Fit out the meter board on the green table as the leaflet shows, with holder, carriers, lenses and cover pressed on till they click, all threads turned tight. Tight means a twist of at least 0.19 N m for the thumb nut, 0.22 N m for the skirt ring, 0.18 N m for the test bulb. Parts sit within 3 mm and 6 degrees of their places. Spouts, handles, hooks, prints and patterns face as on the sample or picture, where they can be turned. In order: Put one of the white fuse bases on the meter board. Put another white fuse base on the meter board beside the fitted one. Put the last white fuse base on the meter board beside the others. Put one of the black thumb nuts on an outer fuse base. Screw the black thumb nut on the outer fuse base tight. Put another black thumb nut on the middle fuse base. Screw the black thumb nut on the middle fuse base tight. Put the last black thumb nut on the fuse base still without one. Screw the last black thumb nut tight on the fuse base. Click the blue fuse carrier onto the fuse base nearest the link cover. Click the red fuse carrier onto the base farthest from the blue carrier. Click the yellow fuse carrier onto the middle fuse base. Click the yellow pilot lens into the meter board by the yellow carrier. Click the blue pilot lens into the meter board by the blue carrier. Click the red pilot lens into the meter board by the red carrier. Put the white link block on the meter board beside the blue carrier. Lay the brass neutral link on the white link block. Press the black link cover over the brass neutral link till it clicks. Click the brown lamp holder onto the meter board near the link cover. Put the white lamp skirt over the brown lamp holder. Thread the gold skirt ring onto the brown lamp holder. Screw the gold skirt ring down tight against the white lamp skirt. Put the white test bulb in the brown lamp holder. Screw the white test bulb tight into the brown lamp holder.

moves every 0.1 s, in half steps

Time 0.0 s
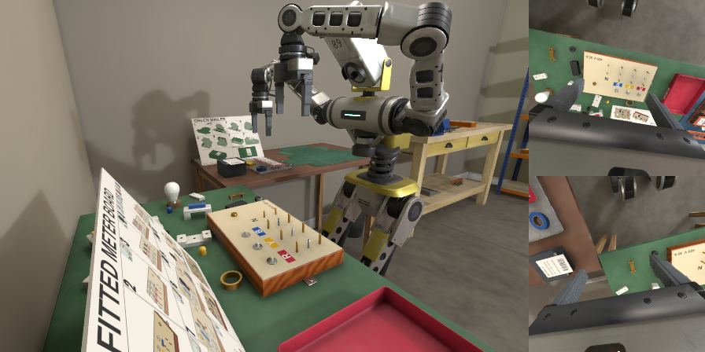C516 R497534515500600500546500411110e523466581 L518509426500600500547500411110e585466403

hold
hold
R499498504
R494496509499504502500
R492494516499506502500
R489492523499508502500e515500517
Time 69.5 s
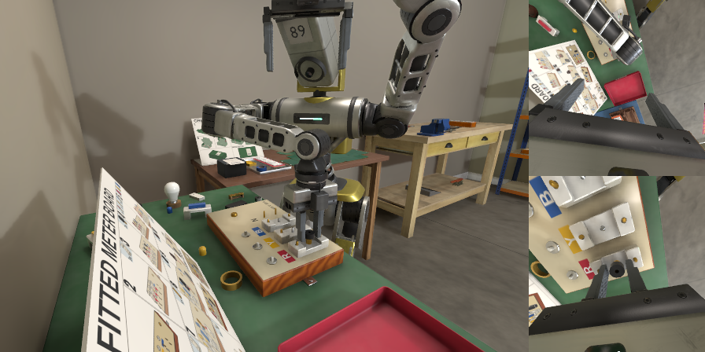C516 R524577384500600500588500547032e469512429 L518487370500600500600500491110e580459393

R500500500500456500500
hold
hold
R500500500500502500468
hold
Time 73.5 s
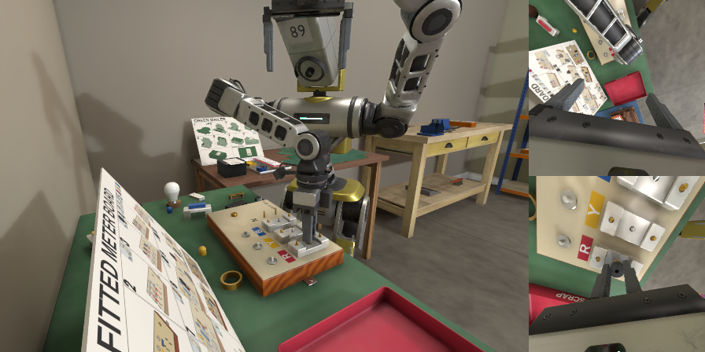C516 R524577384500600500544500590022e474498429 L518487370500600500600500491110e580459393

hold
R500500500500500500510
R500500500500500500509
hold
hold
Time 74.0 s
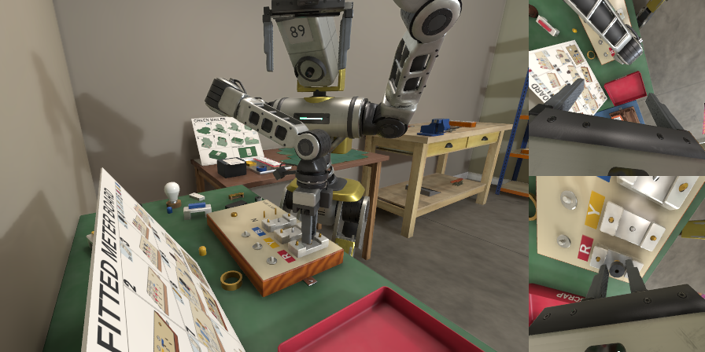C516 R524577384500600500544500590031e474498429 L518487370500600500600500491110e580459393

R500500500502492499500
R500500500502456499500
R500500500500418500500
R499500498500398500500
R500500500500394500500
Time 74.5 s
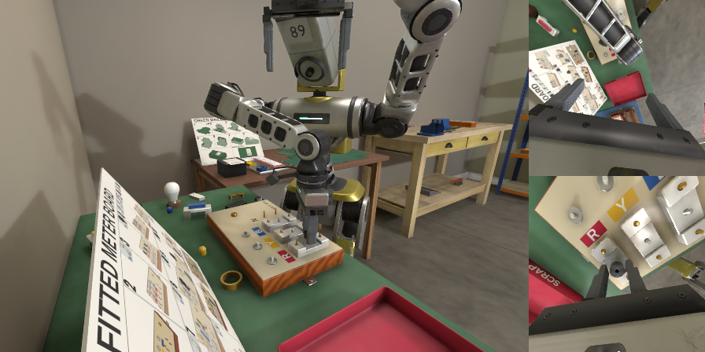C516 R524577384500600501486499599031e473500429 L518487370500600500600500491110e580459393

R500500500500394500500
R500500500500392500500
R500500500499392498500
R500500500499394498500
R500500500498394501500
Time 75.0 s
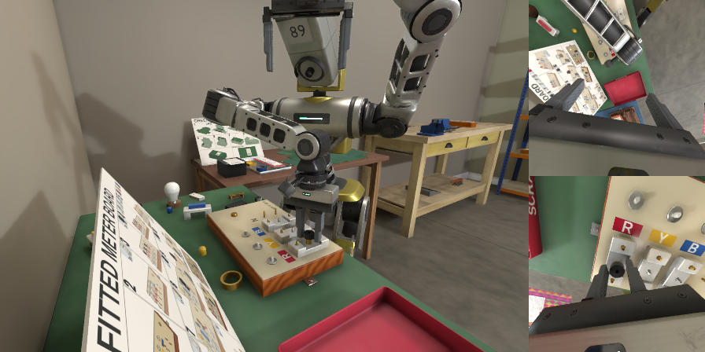C516 R524577384500600500410500544031e471504429 L518487370500600500600500491110e580459393

R500502500500394500500
R500500500500392500500
R500500500500392500500
R500500500500394500500
R500500500500394500500
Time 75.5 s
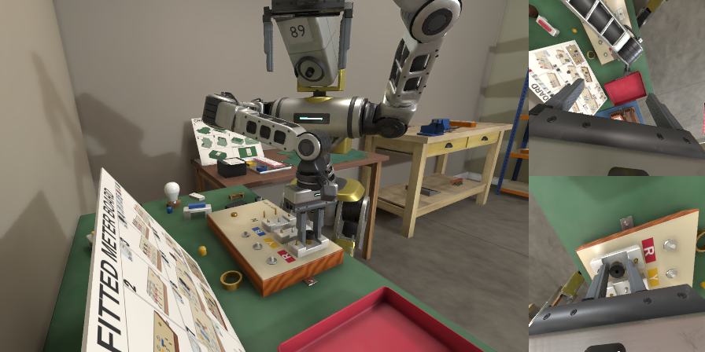C516 R524577384500600500413500450031e470507429 L518487370500600500600500491110e580459393

R500500500499394498500
R500500500499392498500
R500500500500392500500
R500500500500394500500e502502499
R500500500500394500500
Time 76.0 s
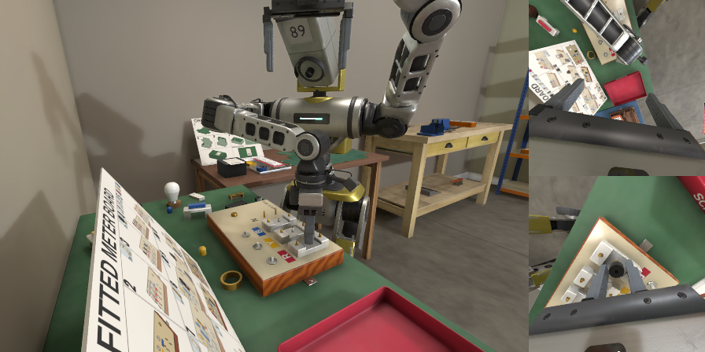C516 R524577384500600500492500400031e469509429 L518487370500600500600500491110e580459393

R500500500500394500500
R501500502500392500500
R500500500500392500500
R500500500500394500500
R500500500500394500500
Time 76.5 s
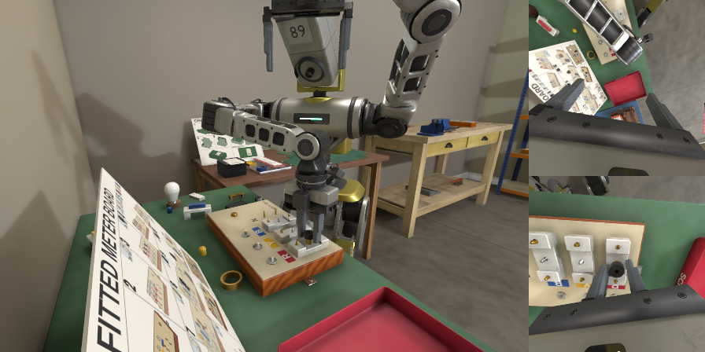C516 R524577384500600500578500438031e469510429 L518487370500600500600500491110e580459393

R500500500500394500500
R500500500500392500500
R500500500500392500500
R500500500500394500500
R499500498500394500500
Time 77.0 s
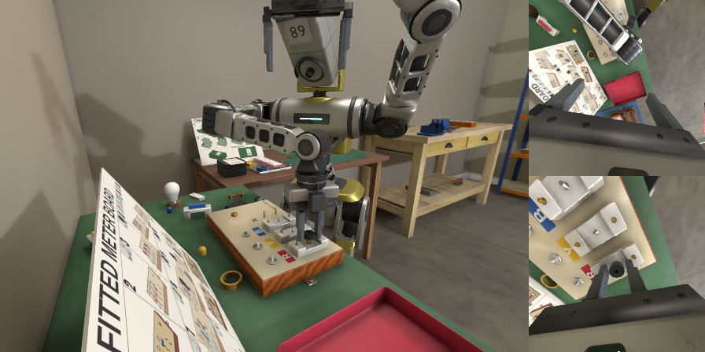C516 R524577384500600500595500530031e469512429 L518487370500600500600500491110e580459393

R499500498500400500500
R500500500500436500500
R501500502500476500500
hold
R500500500500500500469
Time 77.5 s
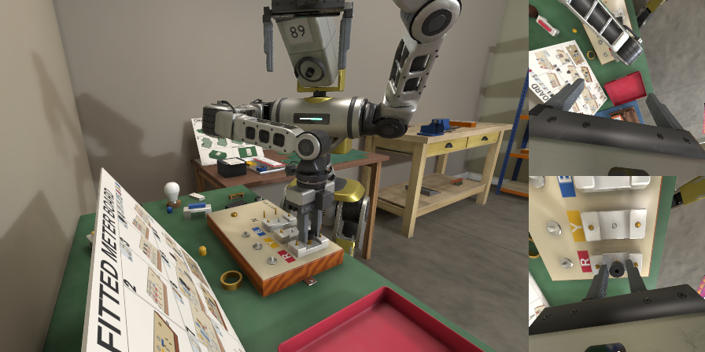C516 R524577384500600500577500563031e469512429 L518487370500600500600500491110e580459393

hold
hold
hold
R500500500500508500500
R500500500500544500500
R500500500500584500500
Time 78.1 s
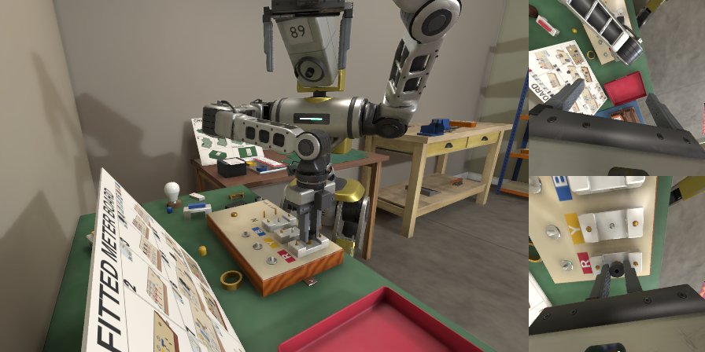C516 R524577384500600500585500553023e469512429 L518487370500600500600500491110e580459393

R500500500500604500500e500492500
R500500500500608500500
R500500500500608500500
R500500500500608500500
R500500500500608500500
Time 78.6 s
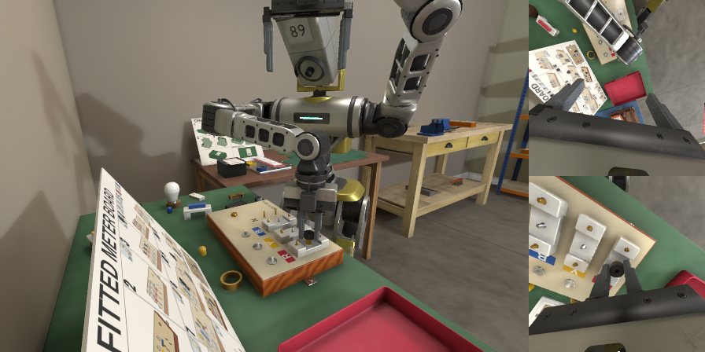C516 R524577384500600500592500460023e469511429 L518487370500600500600500491110e580459393

R500500500500608500500
R500500500500608500500
R500500500500608500500e503486500
R500500500500608500500
R500500500500608500500
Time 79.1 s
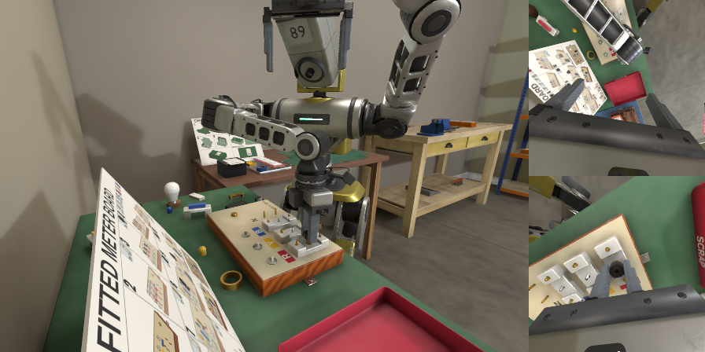C516 R524577384500600500518500402023e469509429 L518487370500600500600500491110e580460393

R500500500500608500500
R500500500500608500500 L500500500
R500500500500608500500
R500500500500608500500
R500500500500608500500
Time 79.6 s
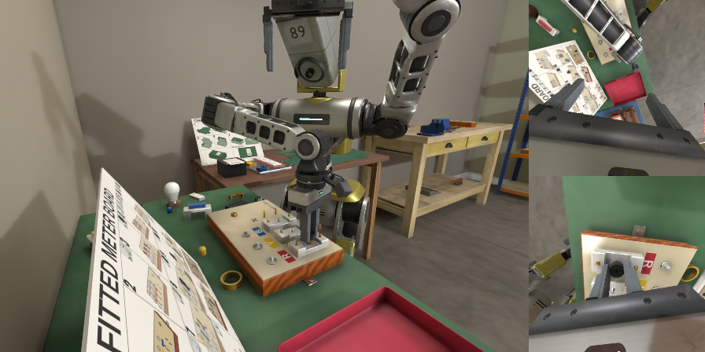C516 R524577384500600499428499431023e470507429 L518487370500600500600500491110e580459394

R500500500500608500500
R500500500502608499500
R499500498502608499500
R499500498500608500500
R499500498500608500500
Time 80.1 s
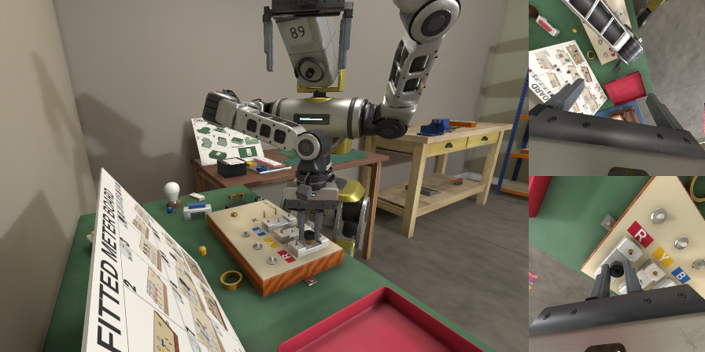C516 R524577384500600500402500521023e471505429 L518487370500600500600500491110e580459394

R500502500500610500500
R500502500500610500500e507484500
R500504500500608500500
R500504500500602500500
R500504500500588500500
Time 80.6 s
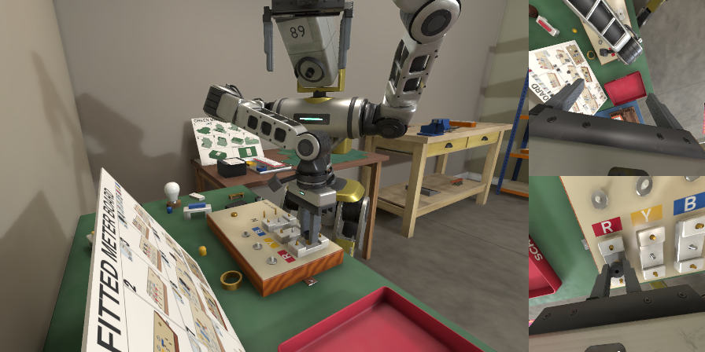C516 R524577384500600500461500592022e472501429 L518487370500600500600500491110e580459393

R500506500500570500500
R500506500502542499500
hold
hold
R500502500500504500510
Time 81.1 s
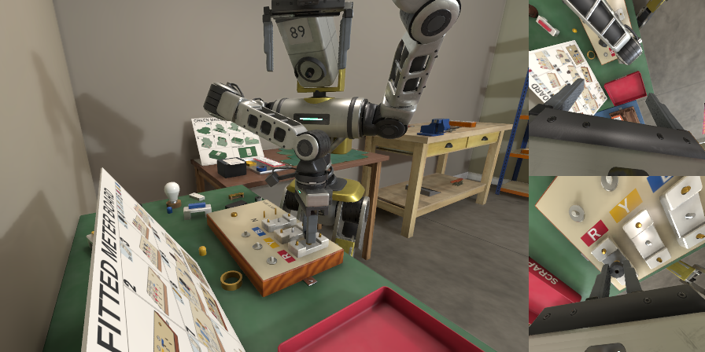C516 R524577384500600500491500600023e472500429 L518487370500600500600500491110e580459393

R500500500
hold
hold
hold
hold
R500482500
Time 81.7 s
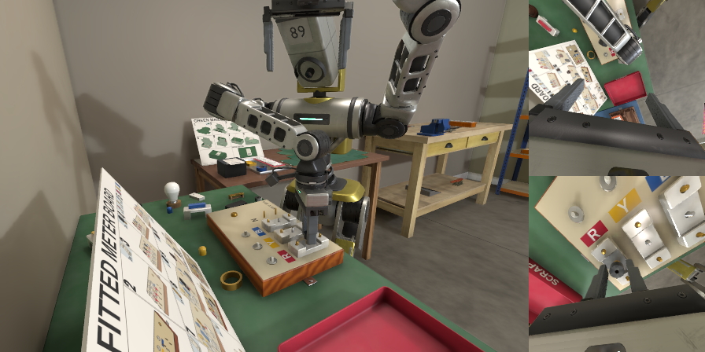C516 R524577384500600500493500600033e472500429 L518487370500600500600500491110e580459393

R497464502
R478454511500494500500
R458452524501488502505
R434462536501486502500
R420476544500484500500
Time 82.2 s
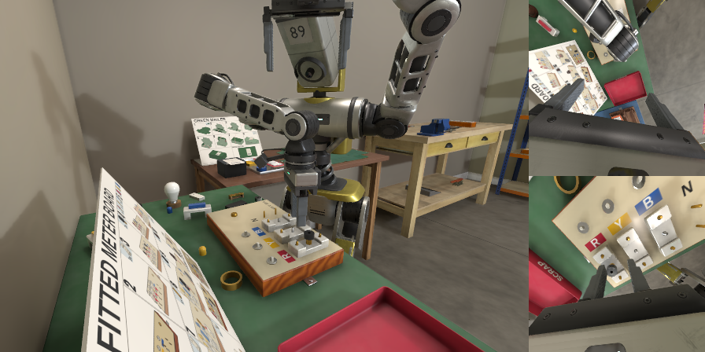C516 R516567389500600500486500599038e464493434 L518487370500600500600500491110e580459393

R410488549500482500500
R405492553500482500500
R403494554500482500500
R403496554500480500500
R403500554503480500500
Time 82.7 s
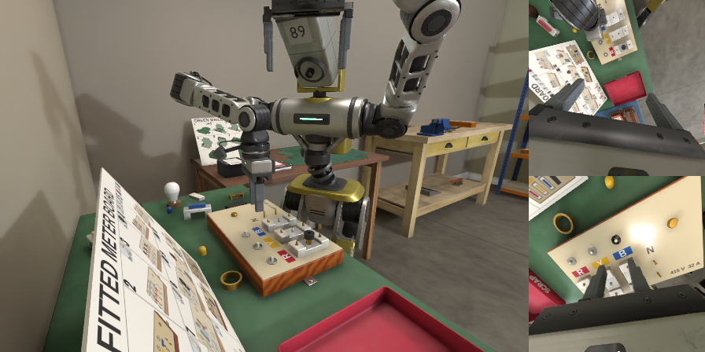C516 R491564402500600499469501595038e442492452 L518487370500600500600500491110e580459393

R403502554501482502500e440502584
R403502554501482502500e447504586
R403502554501482502500e452510590
R403504554501482502500e457516594
R403504554500482500500e466520595
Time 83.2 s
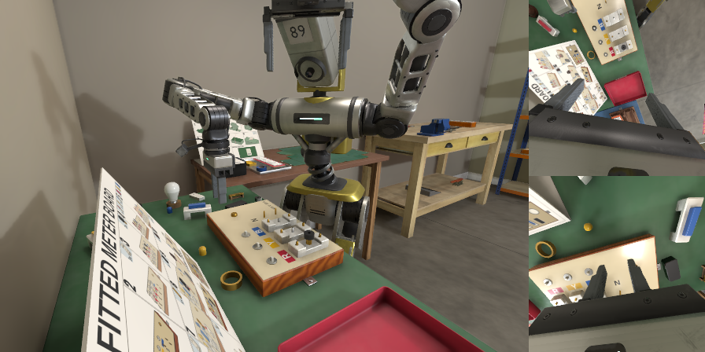C516 R465565417500600500454500589038e428494476 L518487370500600500600500491110e580459393

R403504554500480500500e473522595
R403504554501480502500e480522591
R403504554501482502500
R403506554501482502500
R403506554500482500500
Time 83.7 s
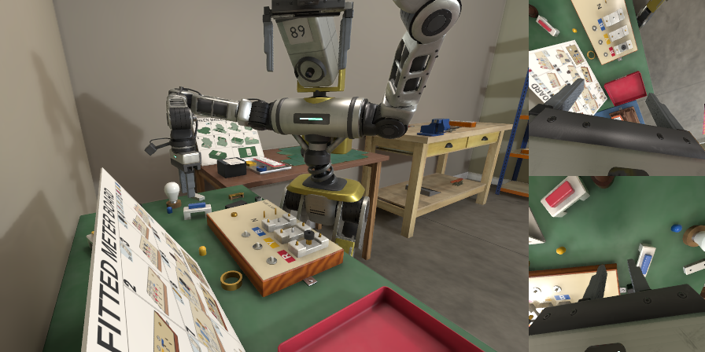C516 R440566431500600500439500579038e423501501 L518487370500600500600500491110e580459393

R403508554500480500500
R403510554501480502500
R402510552501480502500
R405510553501482502500
R405512553500482500500
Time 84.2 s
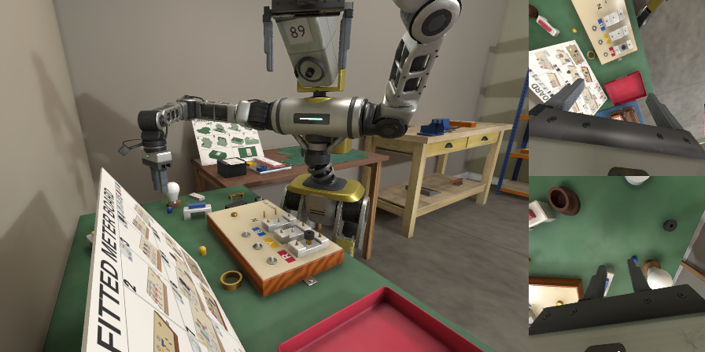C516 R414569446500600500426500568038e424508517 L518487370500600500600500491110e580459393

R405516553500480500500
R406522552500480500500
R411532548501482502500e505502511
R420542544501482502500
R449544528500486503500
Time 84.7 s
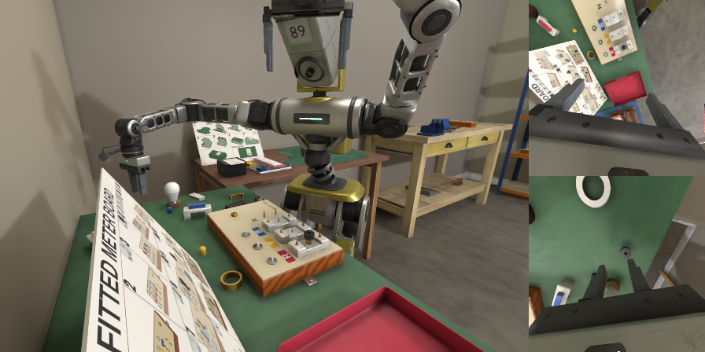C516 R390576459500600500416500554038e425510521 L518487370500600500600500491110e580459393

R479544513
R496528501500498500500
hold
R502502499
hold
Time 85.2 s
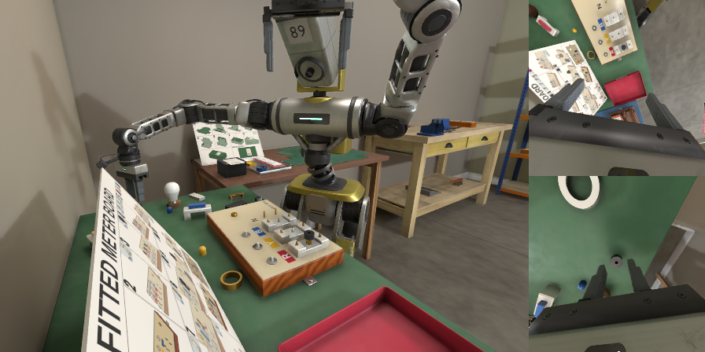C516 R388582461500600500414500552038e425511520 L518487370500600500600500491110e580459393

R500500500
hold
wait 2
R500508500
R499518498500498500500
R500528500
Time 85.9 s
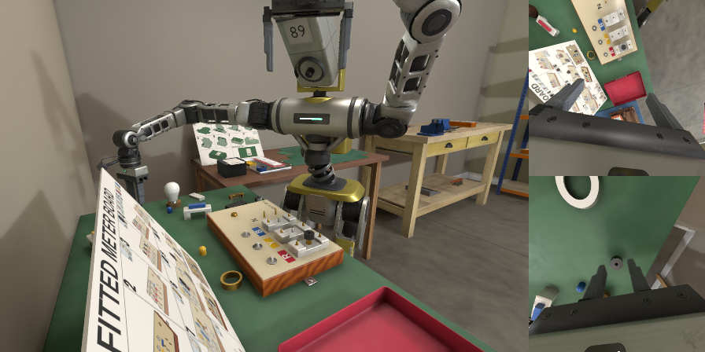C516 R387584460500600500414500551038e425511520 L518487370500600500600500491110e580459393

R500532500
R500528500
R500518500
R500508500
hold
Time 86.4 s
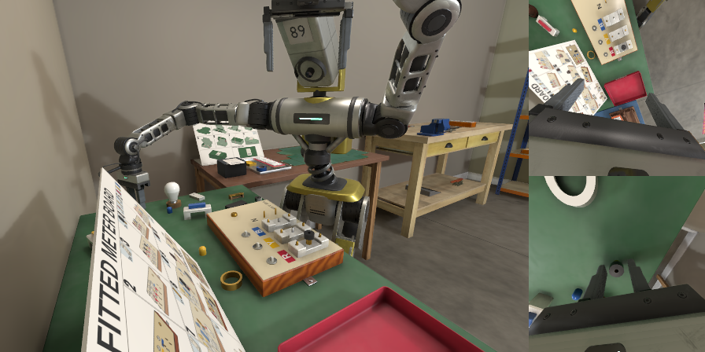C516 R387590461500600500414500551038e424512518 L518487370500600500600500491110e580459393

hold
R500500500500500500462
hold
hold
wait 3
R503480498500496500500
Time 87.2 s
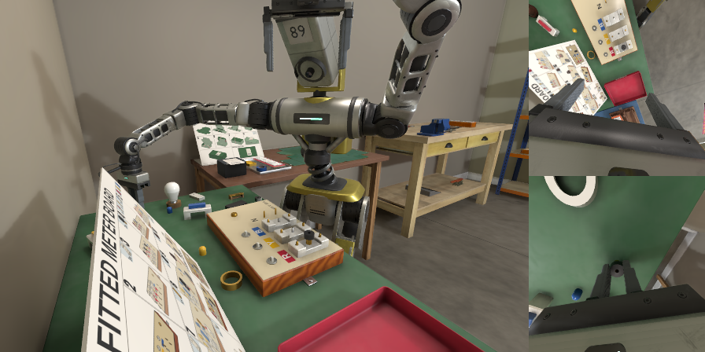C516 R387590461500600500414500551022e424512518 L518487370500600500600500491110e580459393

R511458495500492500500
R540444480498480501500
R570446466500468500500
R590454456500462500500
R597466453500462500500
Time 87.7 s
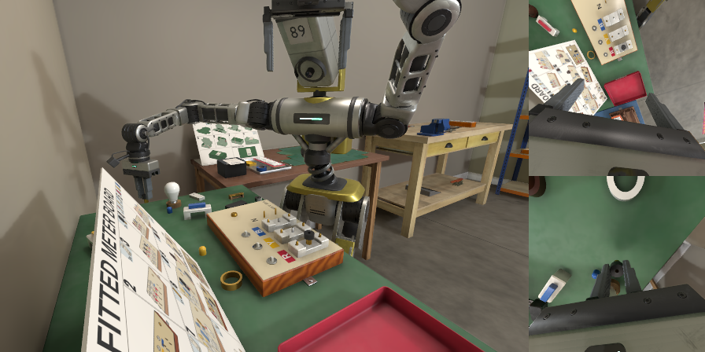C516 R400577454499600500405499532022e425511521 L518487370500600500600500491110e580459393

R602474453500462500500
R602478453502462499500
R600480451502462499500
R600482451500464497500
R600482451499464498500e493474446
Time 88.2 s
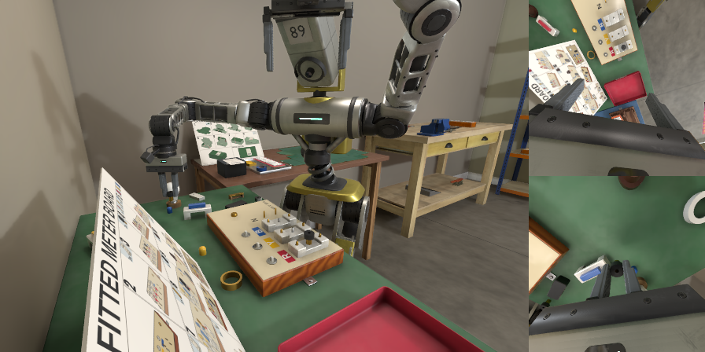C516 R427571441499600500400499498022e423508513 L518487370500600500600500491110e580459393

R602484453499462498500
R602484453500462500500
R603486451500462500500
R602486450499462498500
R602486450500462497500
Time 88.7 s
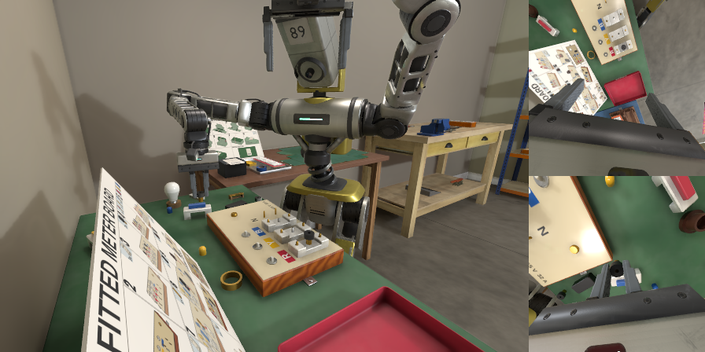C516 R454567428499600500407499463022e423501492 L518487370500600500600500491110e580459394

R600488451502462499500e521476400
R602490453500462500500e529472401
R602490450499462498500
R602490450499462498500
R600492451500462500500
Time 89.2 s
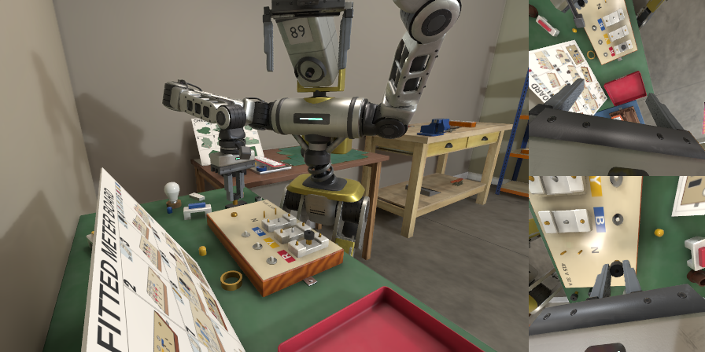C516 R481564415500600500426500433022e432496466 L518487370500600500600500491110e580459393

R602494453500464500500
R603496451499464498500
R602500450499462498500e572498419
R599514452499462498500
R591524458499464498500
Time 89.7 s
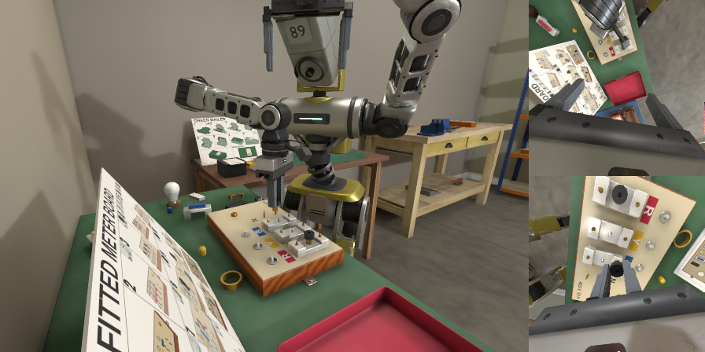C516 R508564402500600500453500412022e450496442 L518487370500600500600500491110e580459393

R560536473499474498500
R525542487498486501500
R505532496500494500500
R499514498
hold
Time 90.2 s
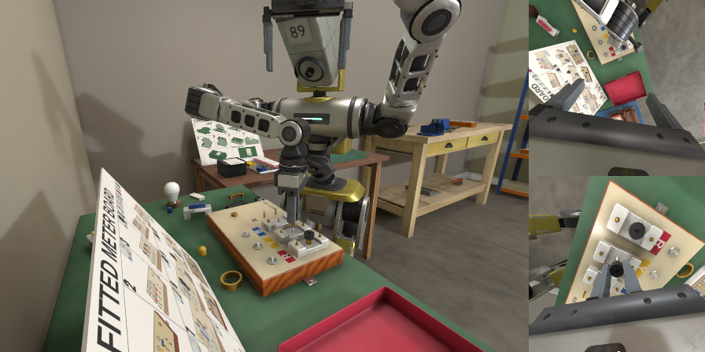C516 R516572398500600500465500406022e457501436 L518487370500600500600500491110e580459393

hold
R500500500
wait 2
R501504502
R503510500
R503512500
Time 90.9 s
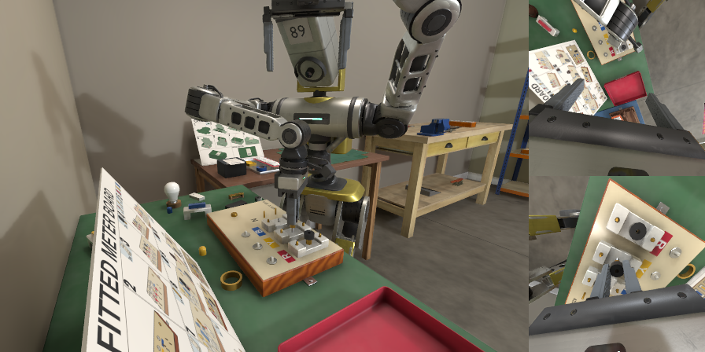C516 R517574398500600500465500406022e457502436 L518487370500600500600500491110e580459393

R500510500
R499508498
R500510500
R500508500
R500508500498500501500
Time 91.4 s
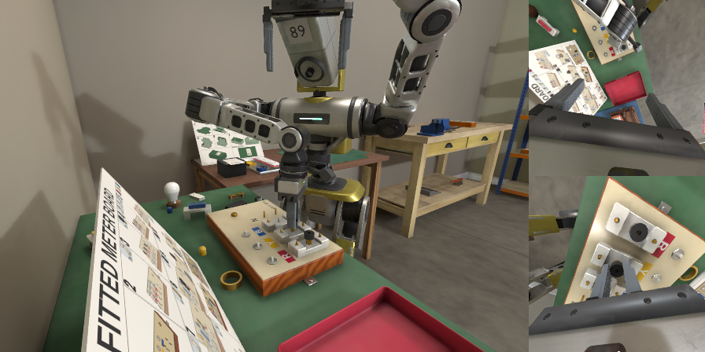C516 R516576398500600500465500406022e458503435 L518487370500600500600500491110e580459393

hold
hold
hold
R500506500500542500500
R500506500500584500500
R500506500498604501500
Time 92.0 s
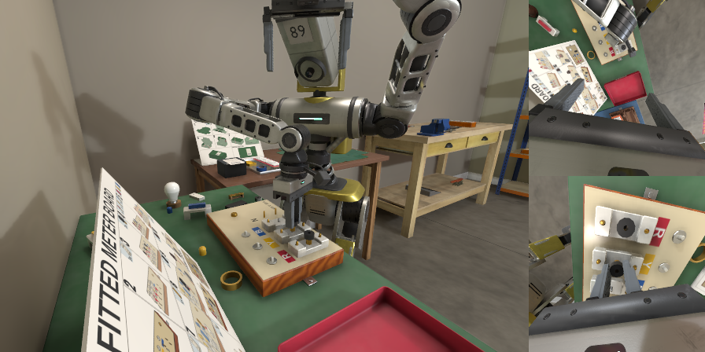C516 R516576398500600500432500426022e458502435 L518487370500600500600500491110e580459393

R500506500498606501500e504488499
R501506502500606500500
R501506502500606500500
R501506502500606500500
R501506502500606500500e507486500
